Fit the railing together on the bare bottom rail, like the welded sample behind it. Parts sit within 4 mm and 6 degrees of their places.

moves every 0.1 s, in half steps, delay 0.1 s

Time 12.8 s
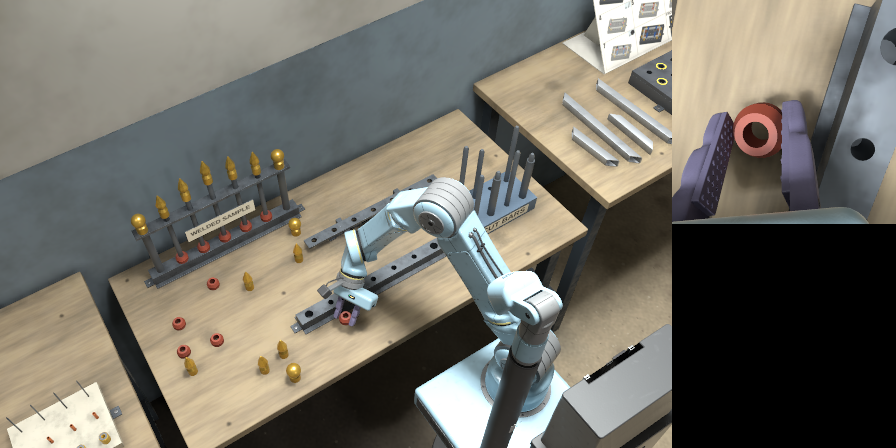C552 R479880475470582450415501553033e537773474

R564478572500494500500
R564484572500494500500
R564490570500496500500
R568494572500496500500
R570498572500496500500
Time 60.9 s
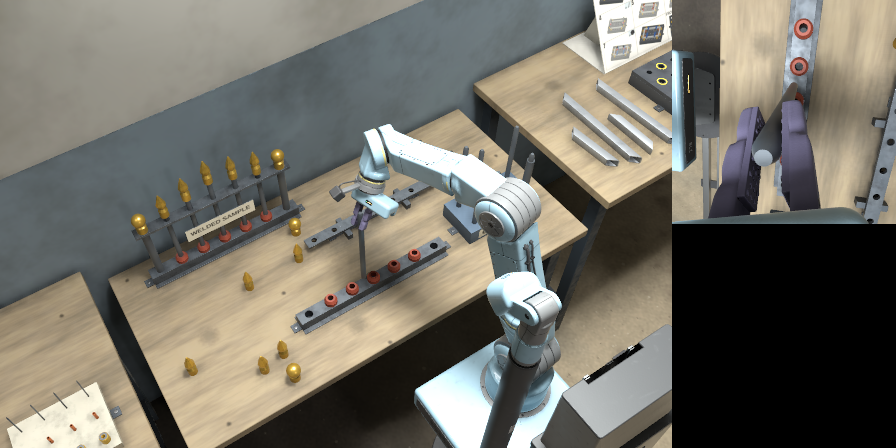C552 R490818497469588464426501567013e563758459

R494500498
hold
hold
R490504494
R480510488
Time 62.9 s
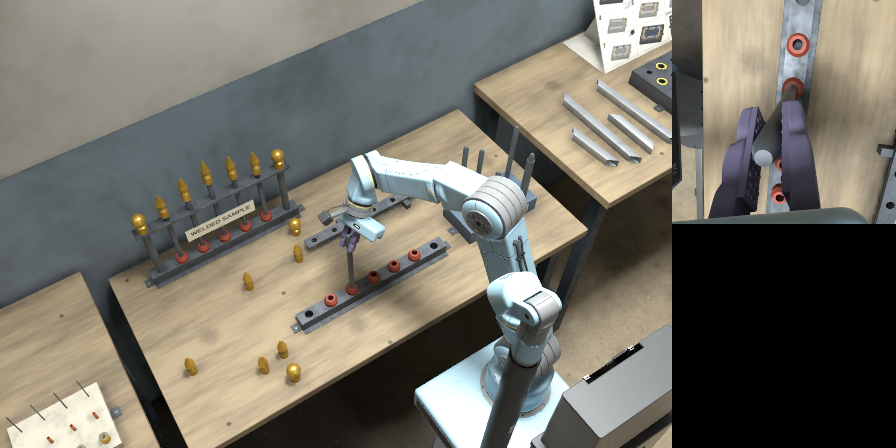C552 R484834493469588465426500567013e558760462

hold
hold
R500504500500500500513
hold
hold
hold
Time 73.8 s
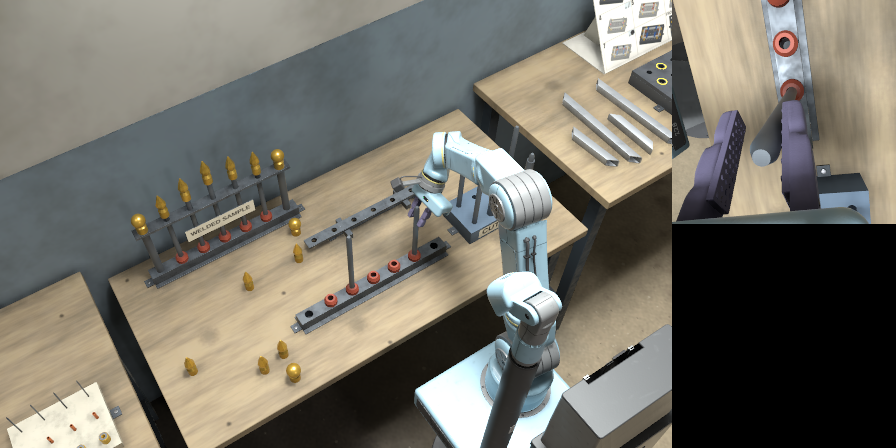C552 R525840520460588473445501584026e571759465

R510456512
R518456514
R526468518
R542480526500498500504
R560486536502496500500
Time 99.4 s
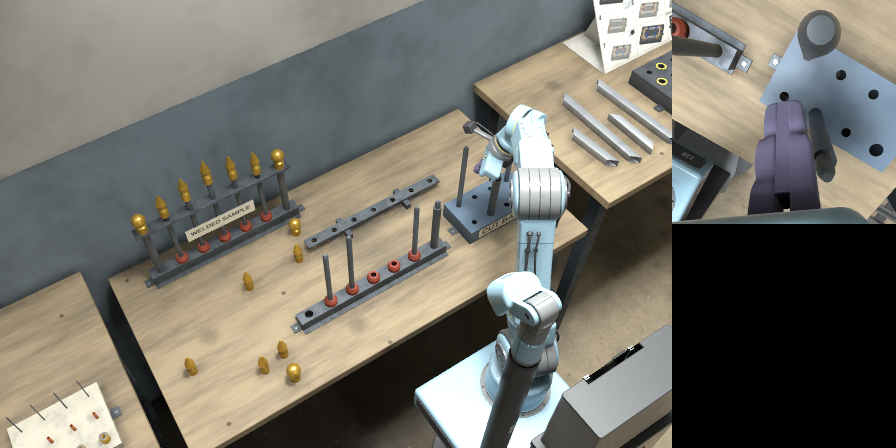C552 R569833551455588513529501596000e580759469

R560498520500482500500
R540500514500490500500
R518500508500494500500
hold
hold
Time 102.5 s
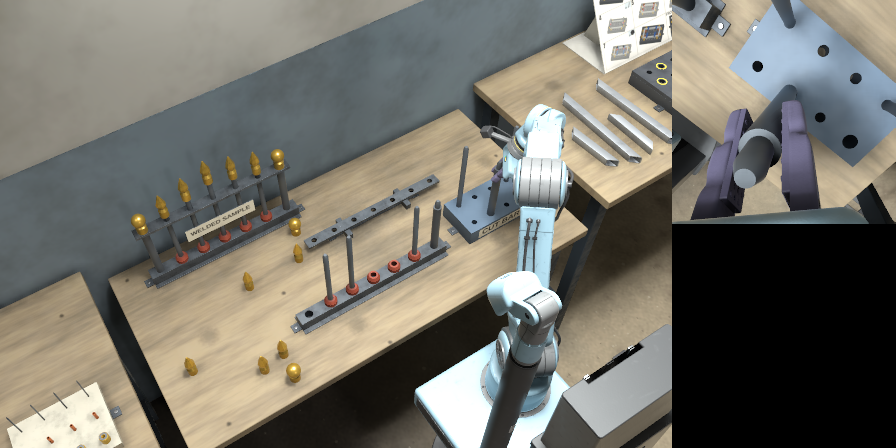C552 R580839554453588506515501599020e583763478

R448482480500504500500
R428484472500504500500
R416486468500504500500
R412488468500506502500
R412488468500506502500
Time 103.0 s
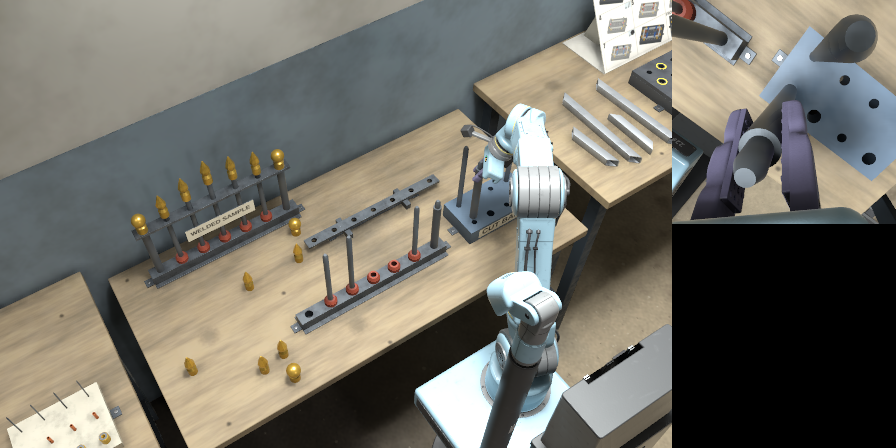C552 R565834548454588508519500598020e579759468

R412486468498506500500
R412486470498508500500
R410484474500508500500
R410484476500508500500
R410484478500508500500
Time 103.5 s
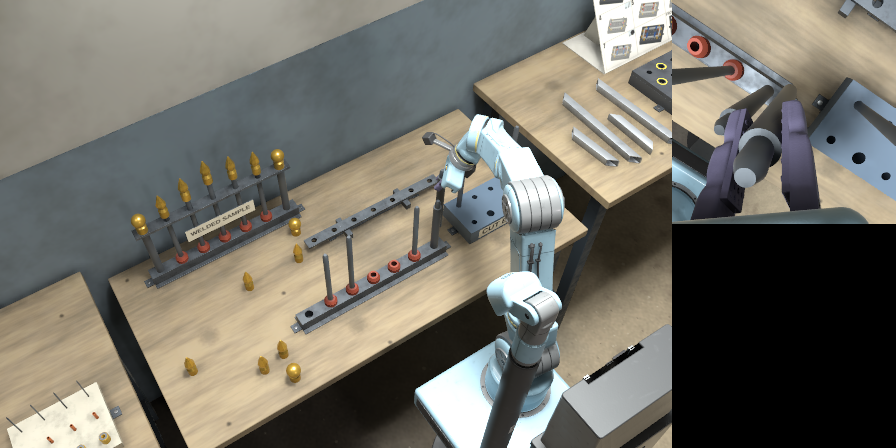C552 R540831540455588511525501597020e575756459

R410482480500508500500
R408480480500508502500
R408480480500508502500
R412482482500508500500
R408482484500510500500
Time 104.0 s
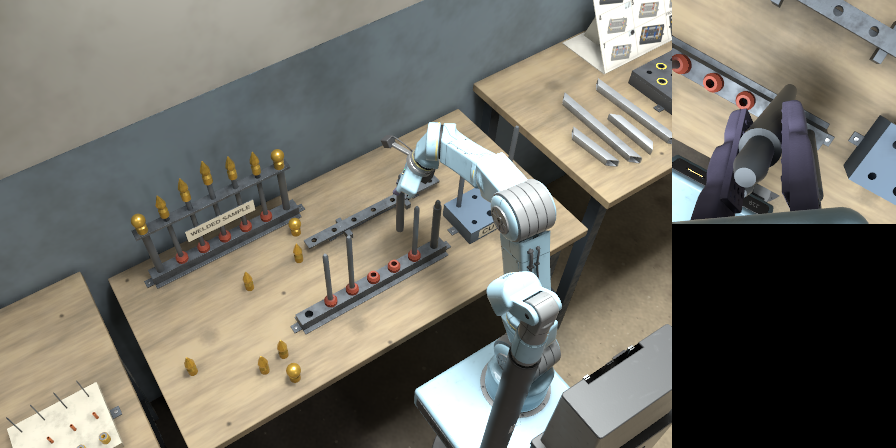C552 R515827535456588515533500594020e570756456

R410482484500510500500
R412482478500508500500
R412484472500508502500
R414488464500510502500
R420492458500510500500
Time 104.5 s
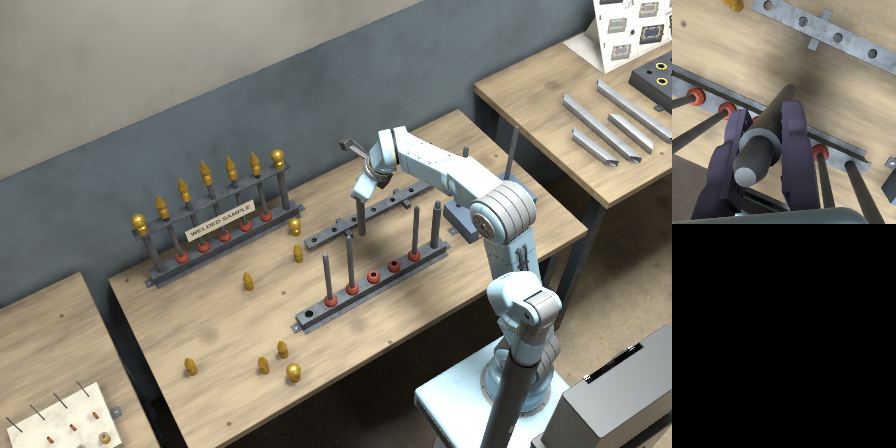C552 R490823529458589519541500591020e560758456

R426496450500508500500
R434500442500508502500
R448506434500506500500
R458510428498506500500
R468514424498506500500
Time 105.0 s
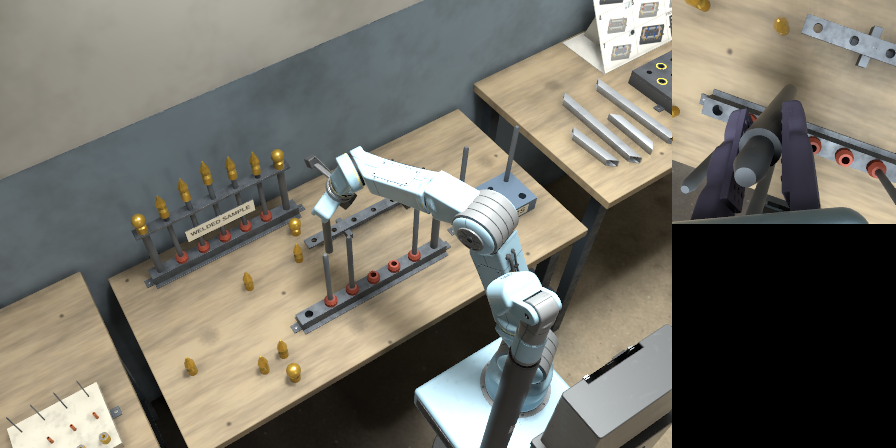C552 R470824514459589523548500588020e552760452

R478516422500506500500
R488514436500506500500
R494510452
R494508462
R494508460500502500500
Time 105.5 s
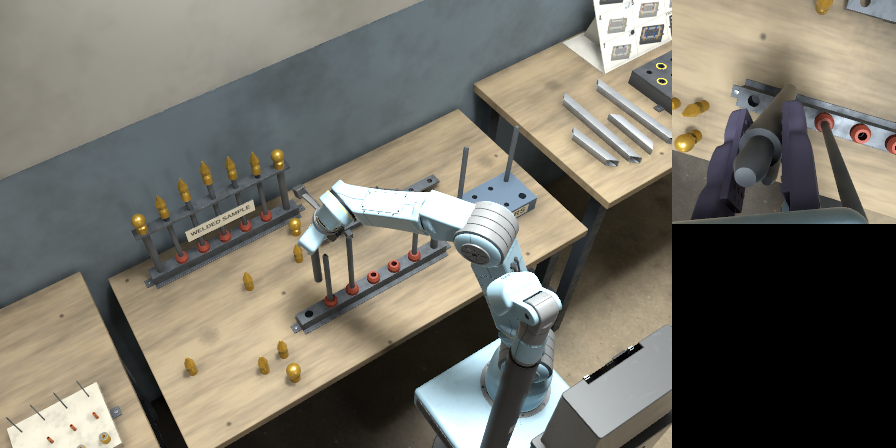C552 R465828497461589525553500585020e552759444

R494510460500504500500
R494510456
R494508456498502500500
R496508458
R494510458500502500500
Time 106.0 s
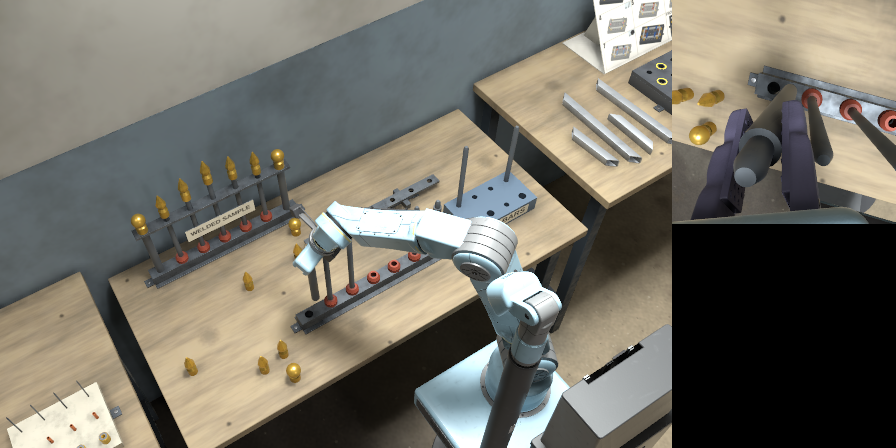C552 R463831485461589525555500584020e550759435

R494508460
R496504470500502500500
R500500488
hold
hold
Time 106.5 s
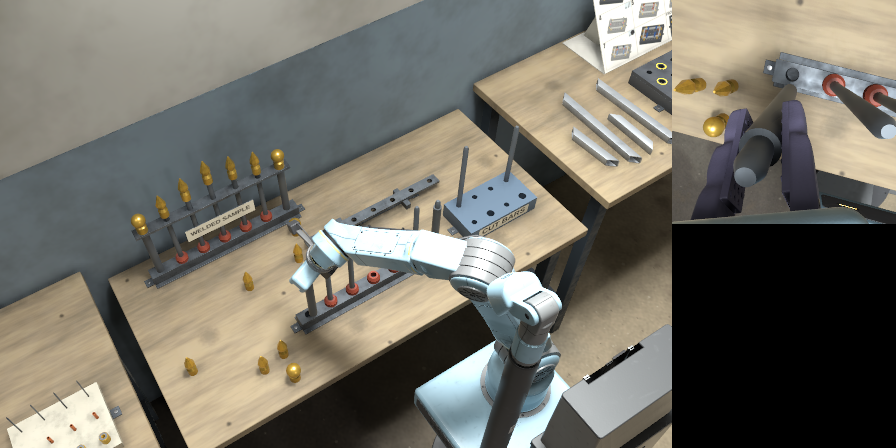C552 R462834477462589526556500583020e548760426

hold
R490508512e476510490
R480518524e456520488
R480524520e460520488
R492524510e472514490
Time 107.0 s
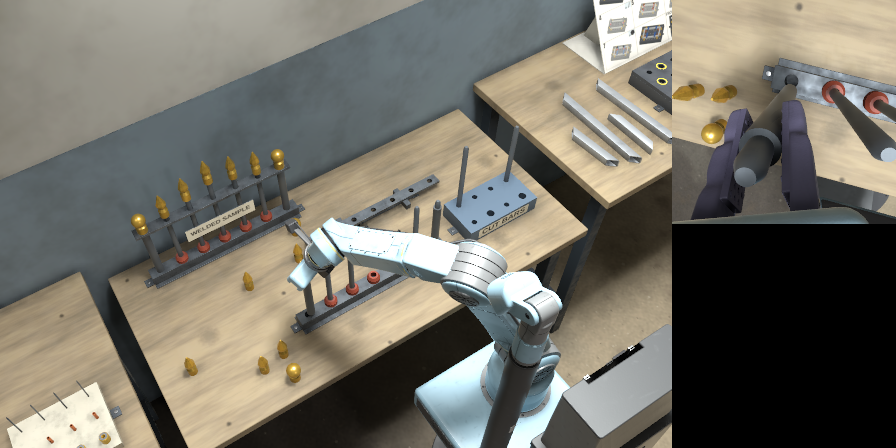C552 R459836479462589526556500583020e543762424

R498520502e482508490
R500514500e488506492
R502508500e492506492
R502508500e494506492
R502510498e494504494
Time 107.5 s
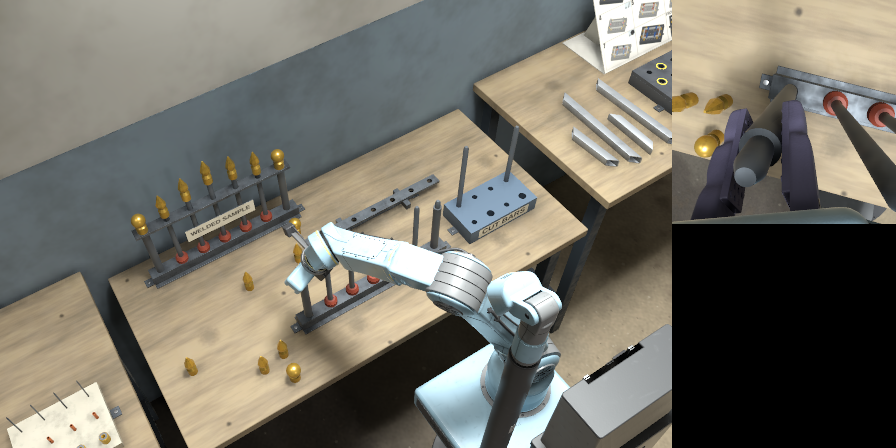C552 R458842481462589526556500583020e538765422

R502512498502500502500e492504494
R502518498e490506492
R502522498e488508494
R502520500
R502516500
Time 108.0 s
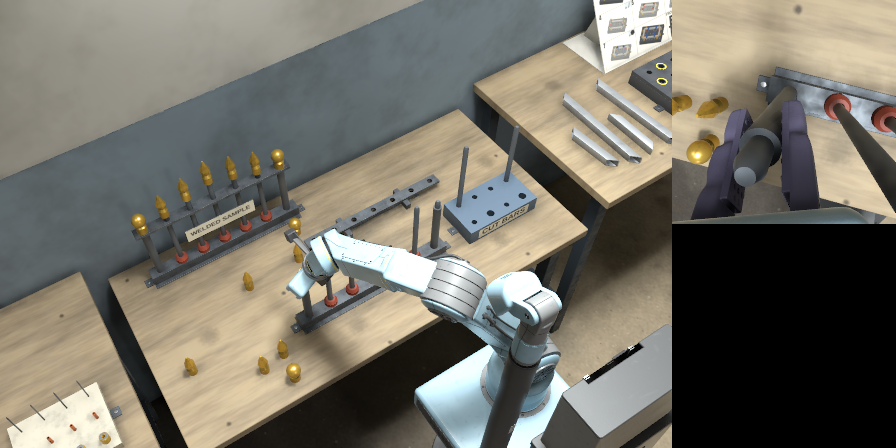C552 R458847481461588527556500583020e535767420

hold
hold
hold
R500506500500500500513
hold
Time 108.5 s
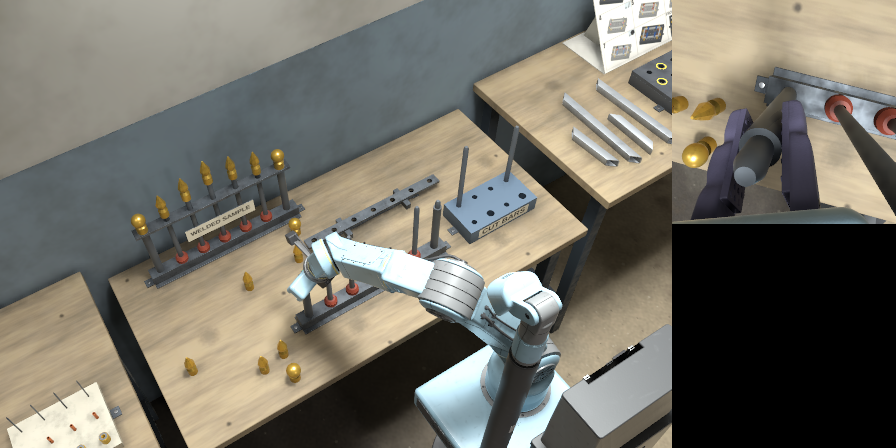C552 R458849481461588527556500583020e534767420

hold
hold
R502492500
R506482502
R510464500
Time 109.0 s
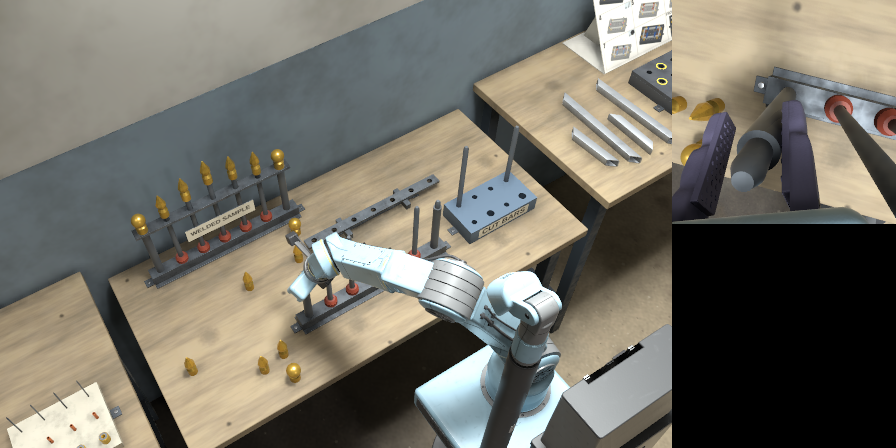C552 R459849481461588527556500583033e534767420

R514448498500500498500e524490484
R514446498e520492482
R508454508e516494496
R504460528500496502516e510494516
R502462550500494502500e504494534
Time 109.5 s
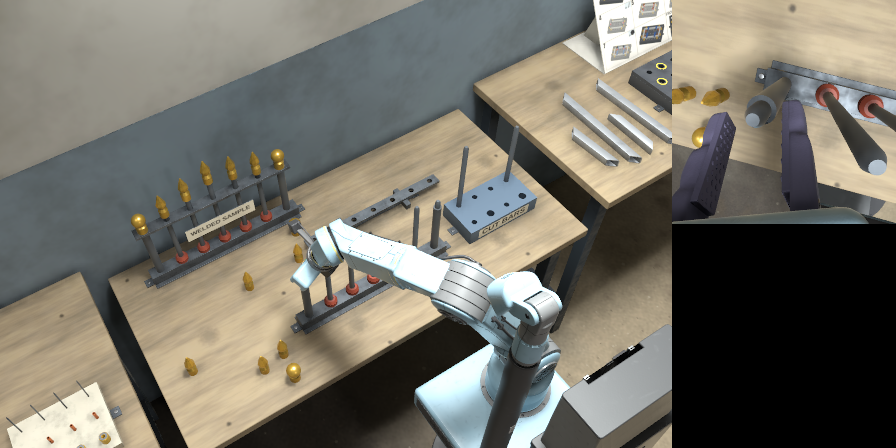C552 R461837481461588527556500583033e540764418

R504470568502492502500e496494546
R506486576502490504500
R510504582502488504500
R514520588502486506500
R520534588504484506500
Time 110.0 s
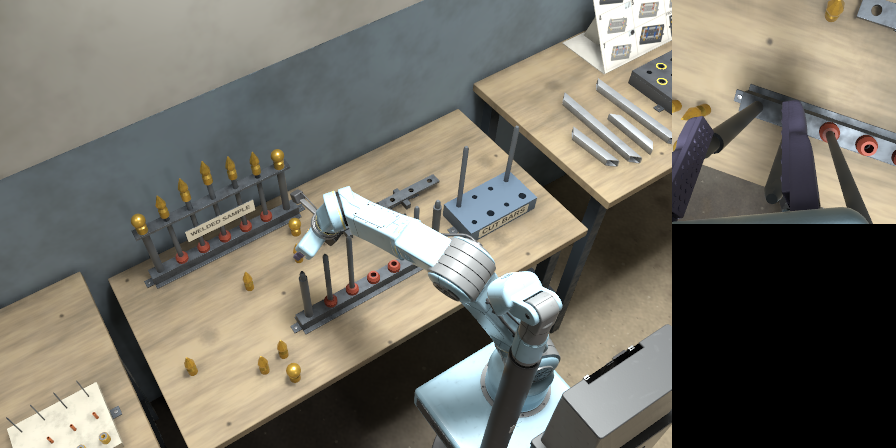C552 R463831499457587524549500587049e539763430

R524542588504484506500
R530544578502486506500
R538544568502486506500
R548544550502488506500
R556544530502490504500
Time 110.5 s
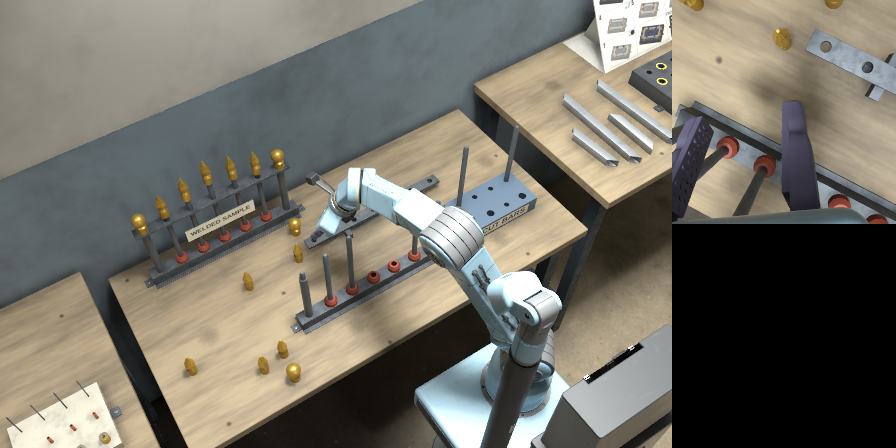C552 R470842522449584519536500593049e537766449

R554536514502492502500
R542526508500494502500
R524516504
R510506502
hold
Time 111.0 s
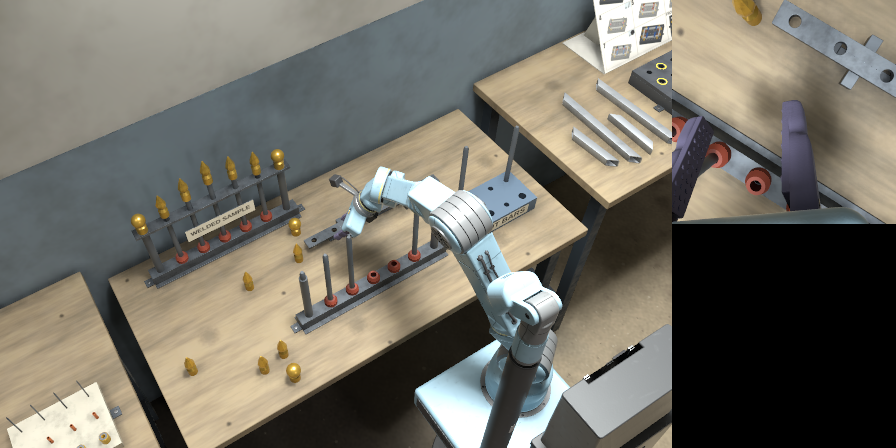C552 R482851527445582517530501595049e542765457

hold
hold
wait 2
R500502500e494494502
Re490488504
Re490484508
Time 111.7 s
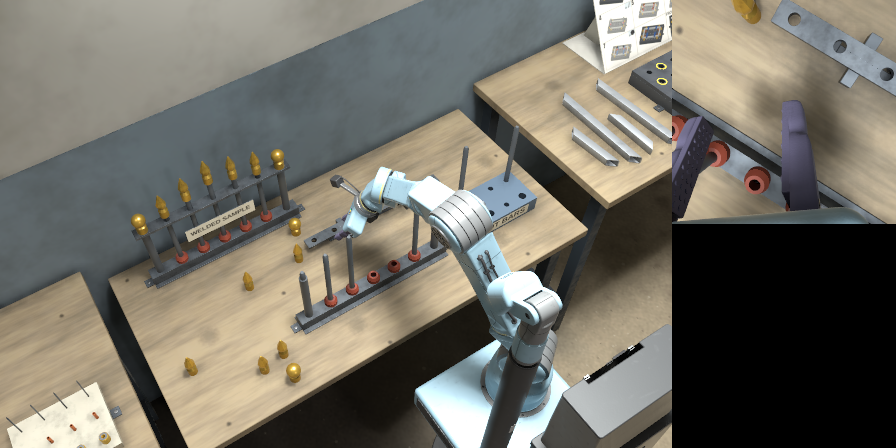C552 R482851526445582516530501596049e542764457

Re492480510
Re490478512
Re488476514
Re486474516
R500502500e486474518
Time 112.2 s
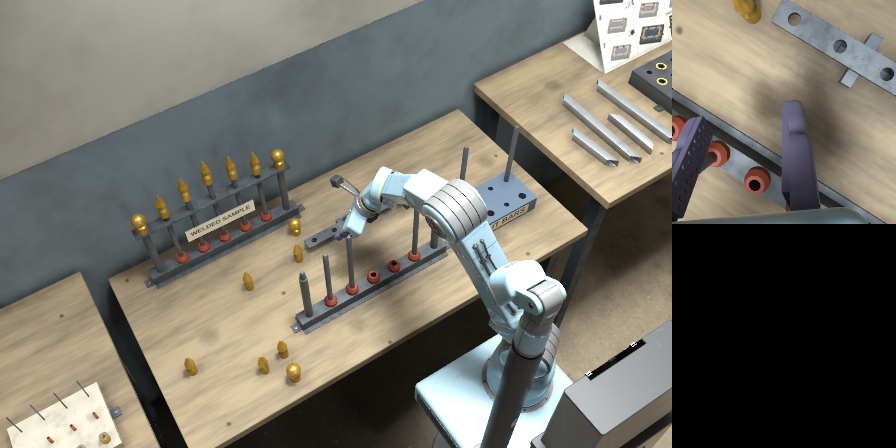C552 R482851526445582516530501595049e539759460

Re486474518
Re484474518
Re484474518
Re484476518
Re484478518
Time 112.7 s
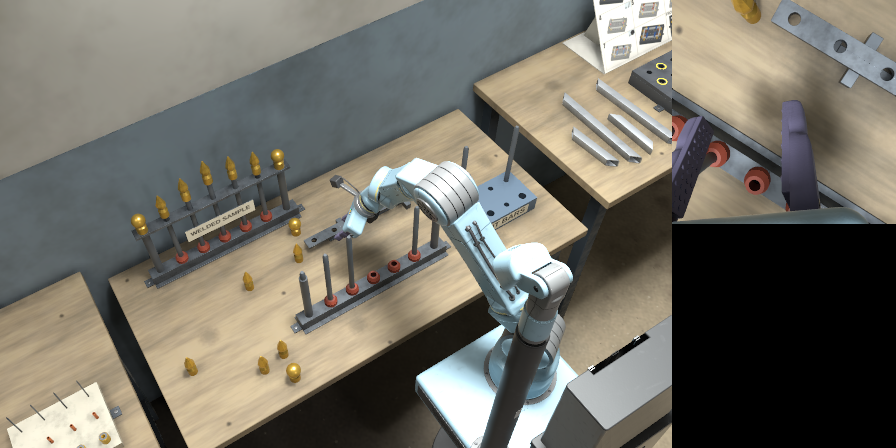C552 R482851526445582517530501595049e535752465

Re484478518
Re482478518
Re480480516
Re482482514
Re484486512
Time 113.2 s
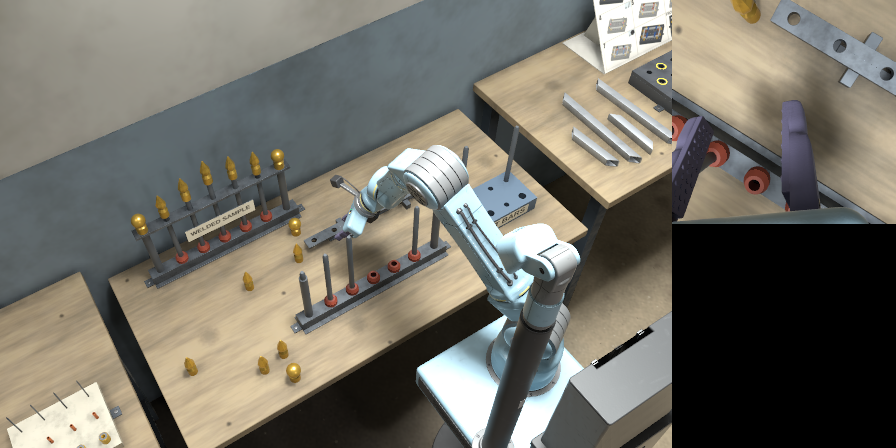C552 R483851526445582517530501595049e530746470

R500498500e488488508
Re492490506
hold
Re496496502
hold
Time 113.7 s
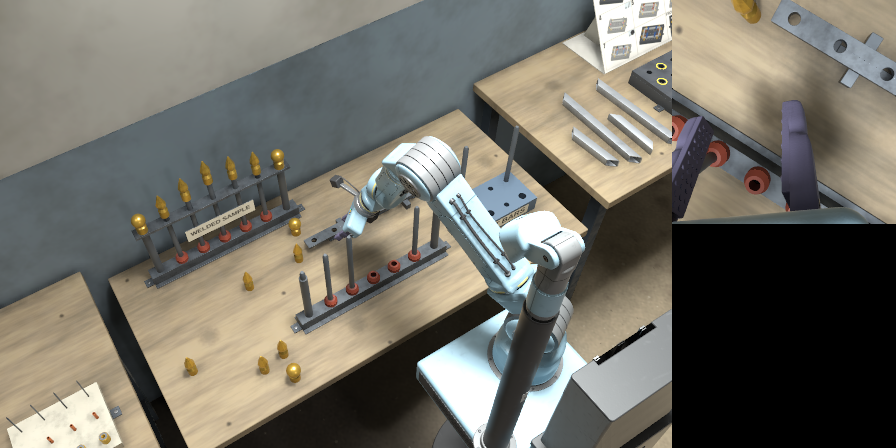C552 R482851526445582517530501595049e527743472

hold
hold
hold
R506508516500492494500
R512518534498486490500
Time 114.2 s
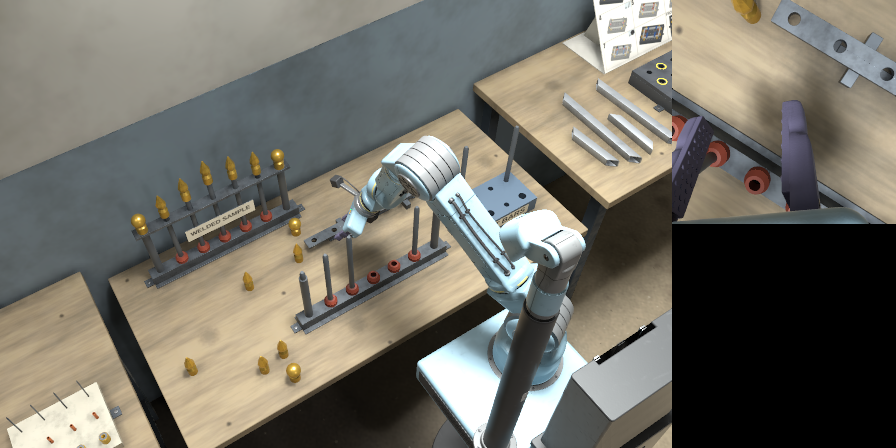C552 R483851527446582516529500596049e526743472

R518524544496480486500
R518524544496474482500
R520524544498472480500
R518524540498472480500
R518522536500474480500
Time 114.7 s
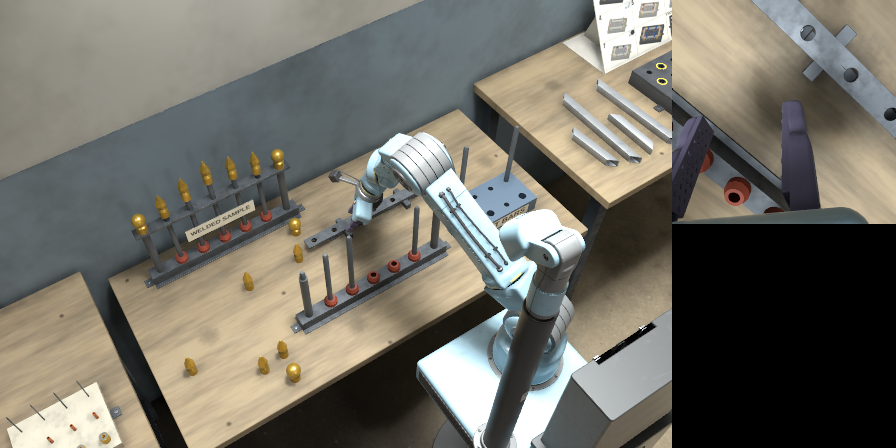C552 R487858538457590503507500600049e524751482

R518520536502474480500
R516520536502472480500
R516520536502472480500
R516520538504472480500
R516520538504472480500
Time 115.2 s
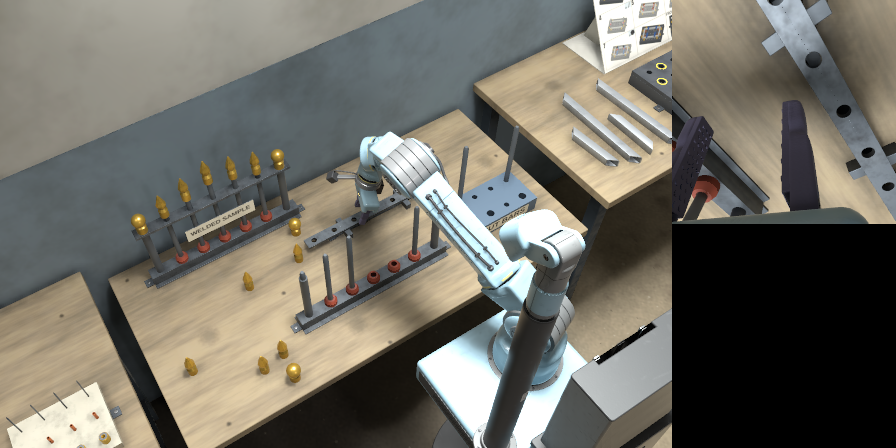C552 R492863548475597495480500598049e520761489

R518520540506474480500
R518522542506472480500
R520524546508472482500
R520526550508474484500
R516522544506480488500
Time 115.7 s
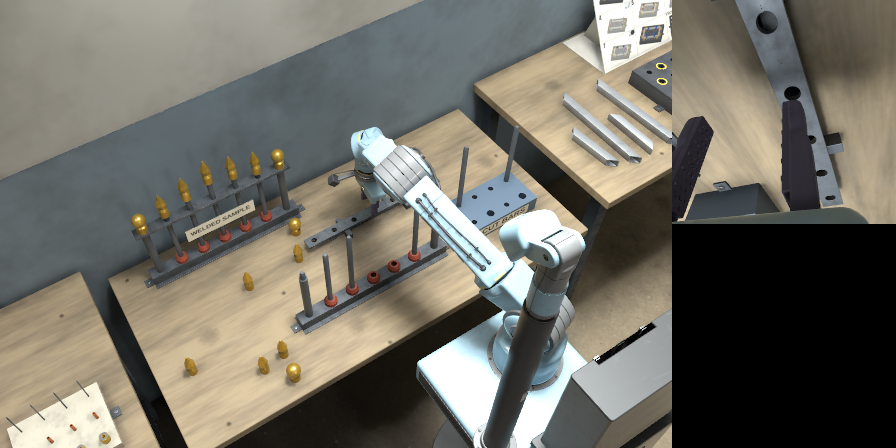C552 R497870560495600497455500589049e516772495

R512516532506488492500
R508508518504494496500
hold
hold
hold
hold
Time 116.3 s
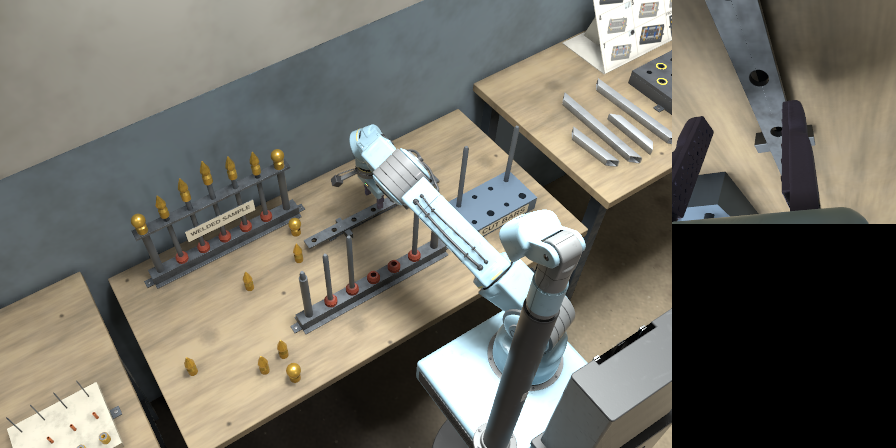C552 R499873566500600500448500585049e516778499

R500518500
R500536500
R500546500
R502544500
R502536498
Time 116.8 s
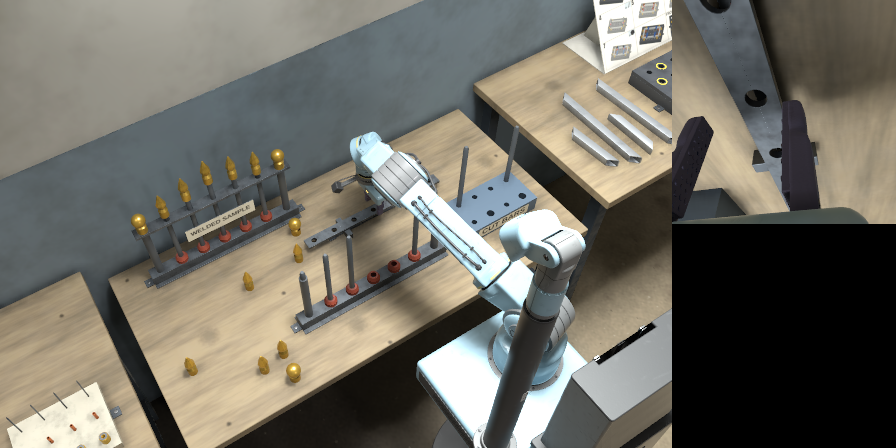C552 R499880566500600500448500585049e515782500

R502528496
R502518496
R502514498
hold
hold
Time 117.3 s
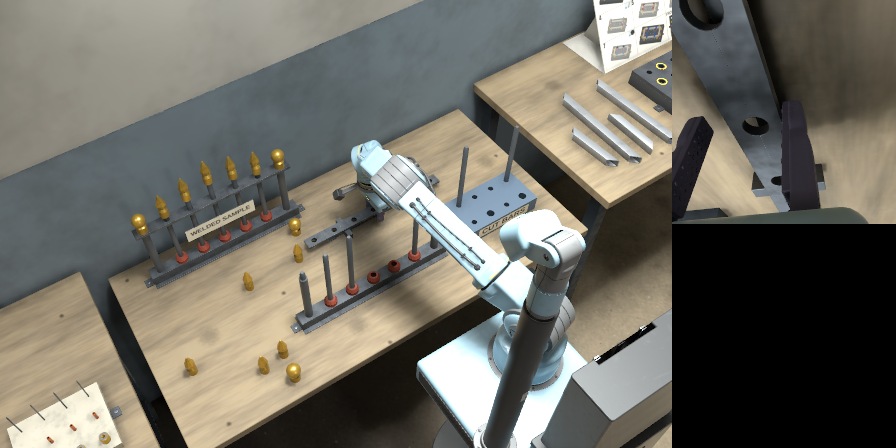C552 R500886566500600500448500585049e515786502

R500500500500500500460
R500500500500500500460
R500500500500500500460
R500500500500500500461
R500500500
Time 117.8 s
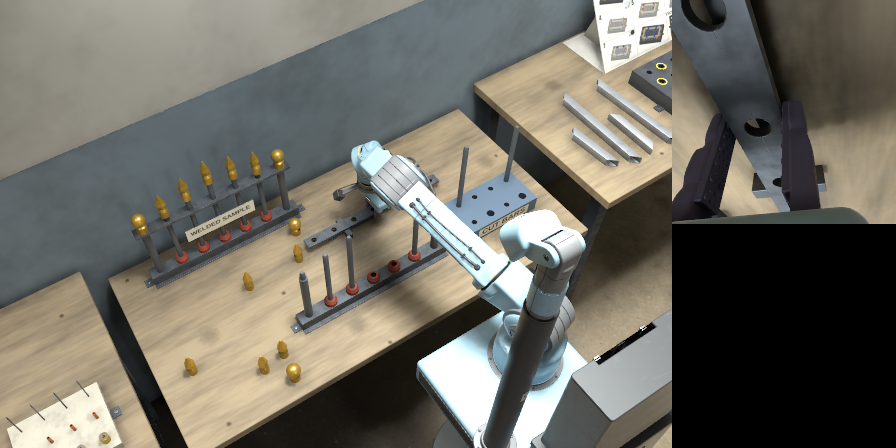C552 R500886565500600500448500585032e515786502

hold
R500496500
R500482500
R500462498
R500442486
R500428472
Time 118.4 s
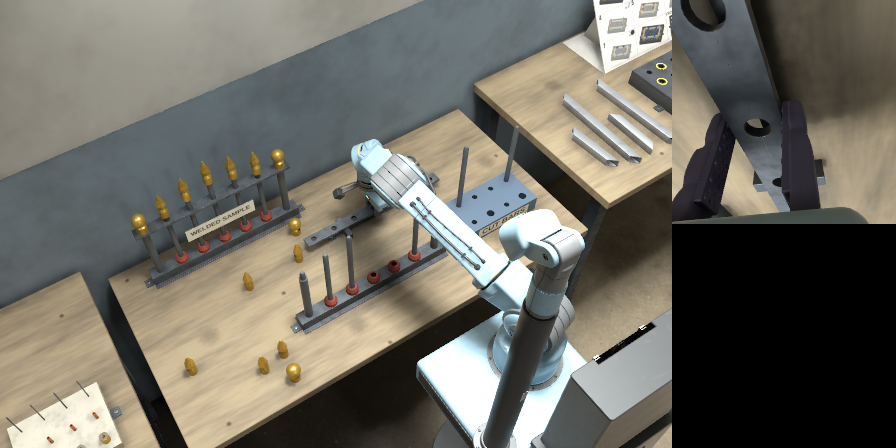C552 R500883565500600500448500585032e515784501

R502424458
R502422452
R500420448
R500422448
R502422446
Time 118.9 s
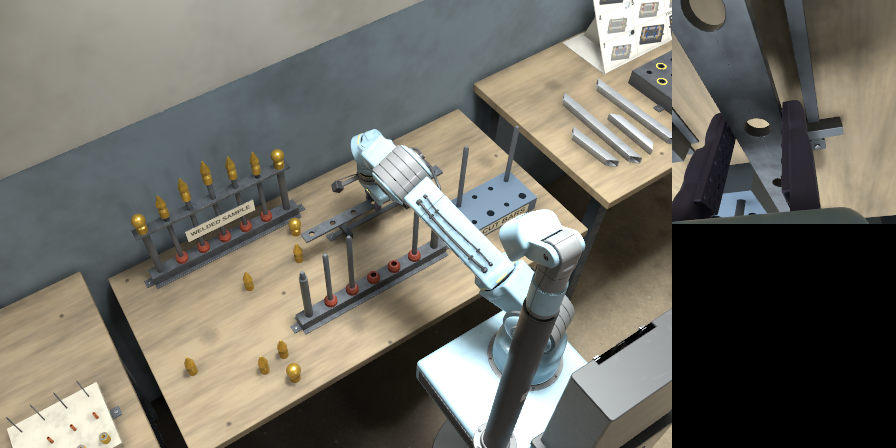C552 R500864554500600500448500585032e516766489

R502422446
R502420446
R502422448
R500424446
R500424446
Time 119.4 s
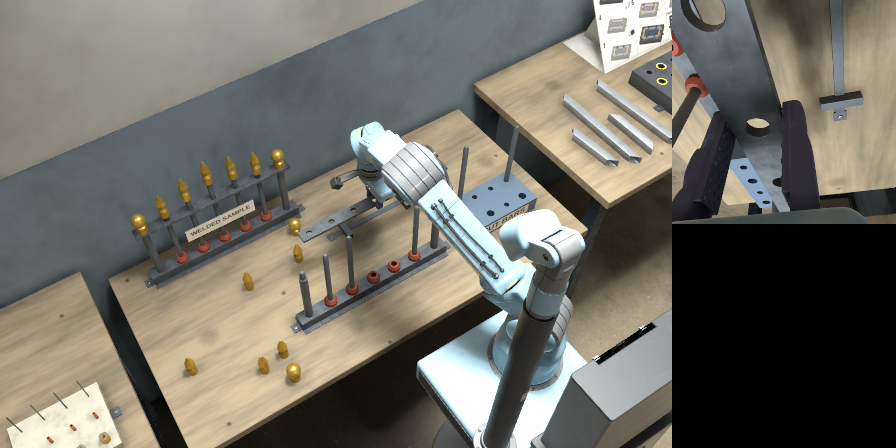C552 R501844540500600500448500585032e521748474

R500422444
R502426444
R502430440e530458442
R502434436
R502446428
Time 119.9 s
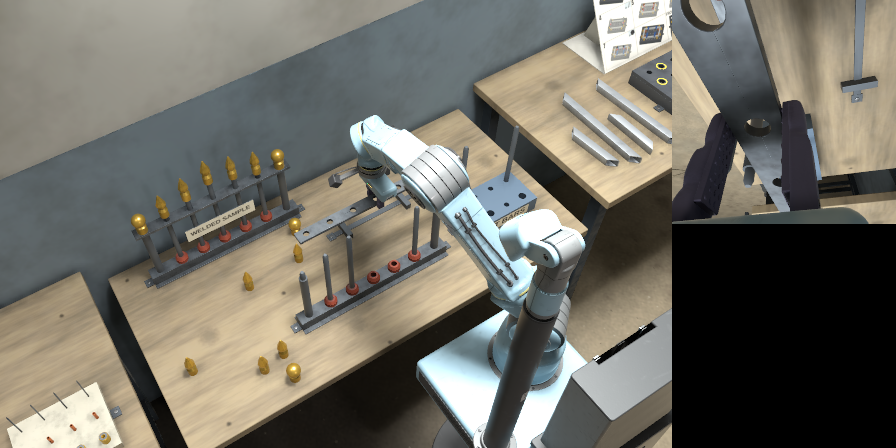C552 R501825524500600500448500585032e529735458

R504460424
R504486424
R506508426
R504514440
R504510456
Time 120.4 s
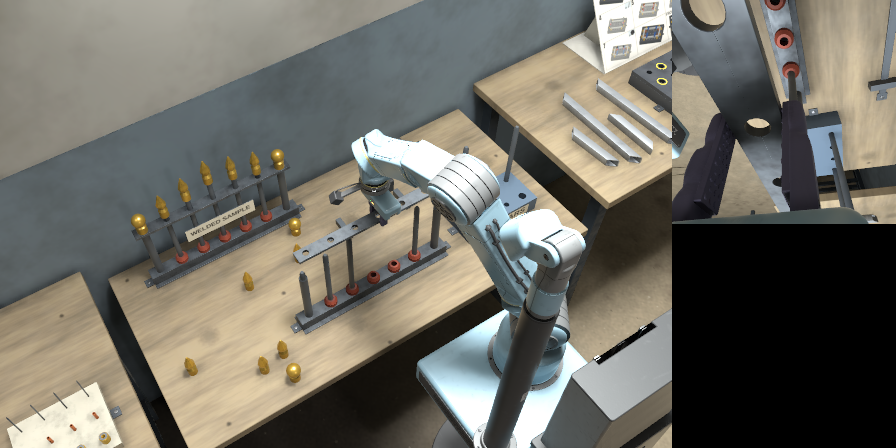C552 R502819504500600500448500586032e539726444

R502504476
hold
hold
hold
R490498518496500498500
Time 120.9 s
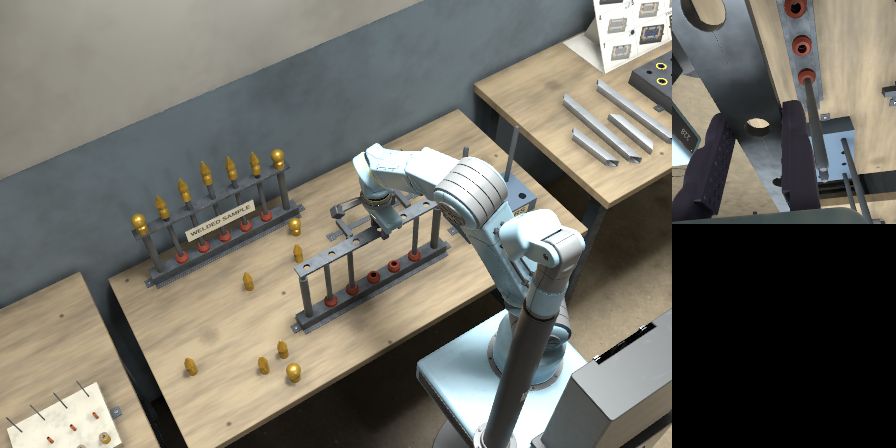C552 R503821498500600500448500585032e541725441

R480502536
R478508538496500498500
R484510526
R492510512
R498510504
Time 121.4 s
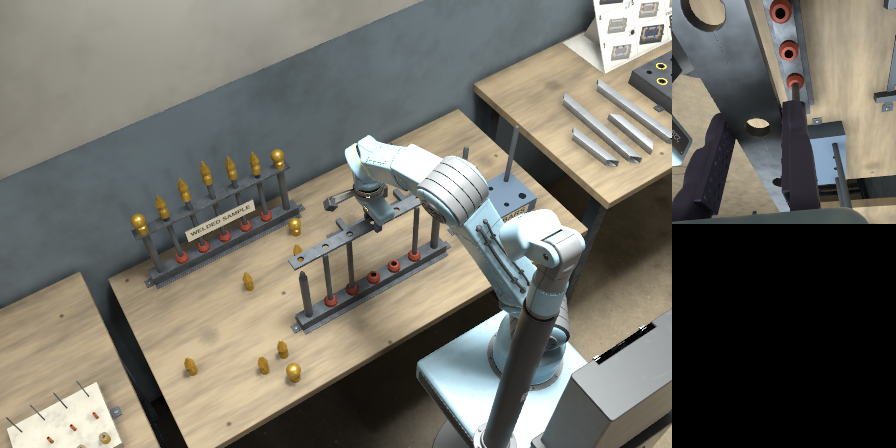C552 R499823505501600497448503585032e534729447

R502508500
R502510500
R500512500
R500514500
R500518500
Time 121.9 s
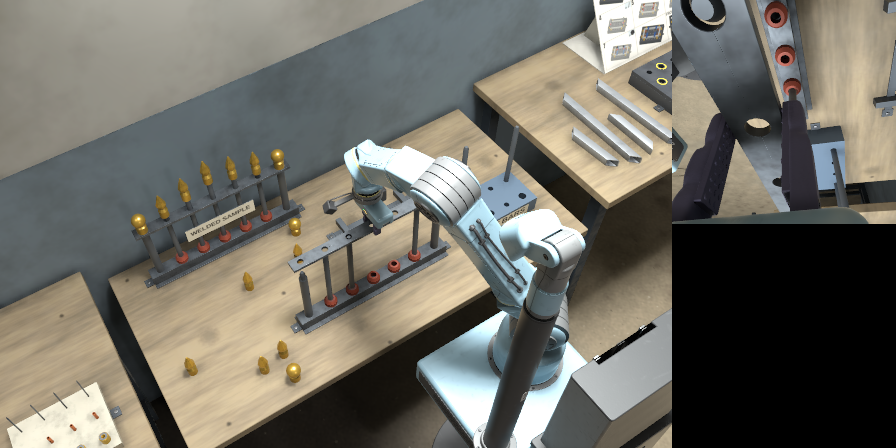C552 R498827506501600498448503585032e532731448

R500520498
R500520498
R502518500
R502518500
R500518500
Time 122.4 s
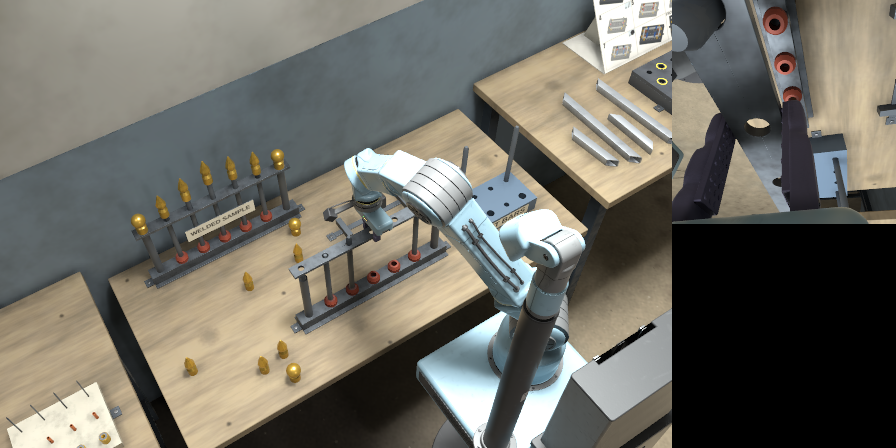C552 R498834506501600498448503585032e528733449

R500520498
R500520500
R500516500
R502512500
hold
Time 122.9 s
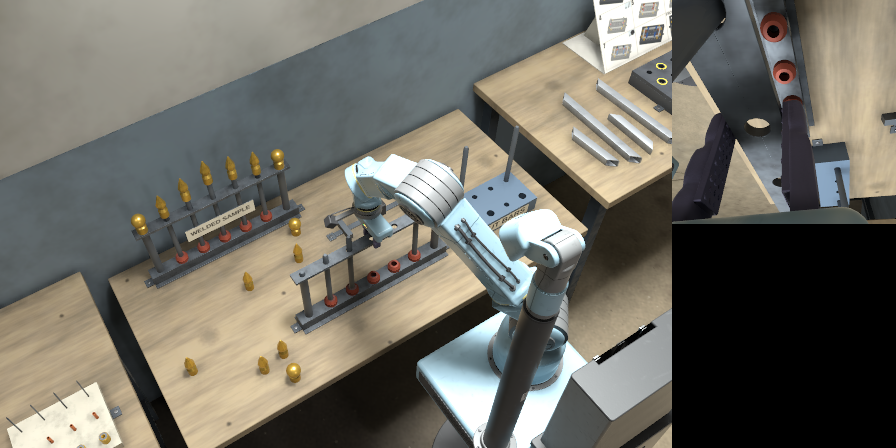C552 R498840506501600498448503585032e525736451

R500498498
hold
hold
hold
R500502500500500500514
